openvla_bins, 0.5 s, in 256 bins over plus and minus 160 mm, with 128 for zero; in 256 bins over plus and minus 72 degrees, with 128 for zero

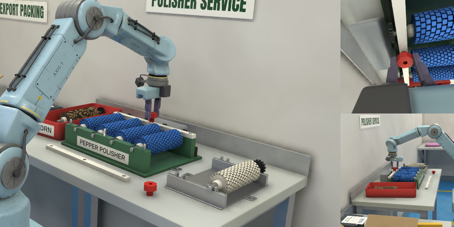R -47 -2 1367, -8 97 23, -60 14 -79, 30. Camera 404, 7 -97 -22

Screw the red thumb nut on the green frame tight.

132 131 118 121 228 152 4
